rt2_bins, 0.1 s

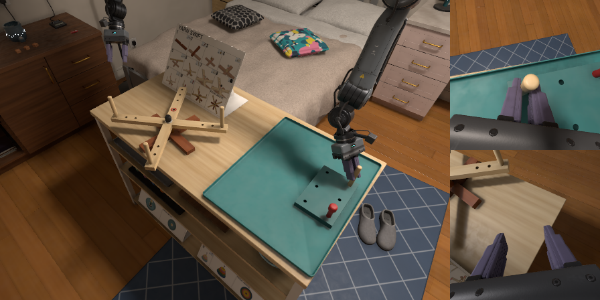R 386 -362 185, 49 37 -79, 60 -80 0, 56. L 228 700 75, 24 57 -79, 92 -38 0, 15. Base. Camera 948 739 825, -52 -44 -74, -64 76 0

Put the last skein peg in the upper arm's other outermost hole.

0 128 128 128 128 128 128 102 128 128 131 128 128 128 255 128 128 128
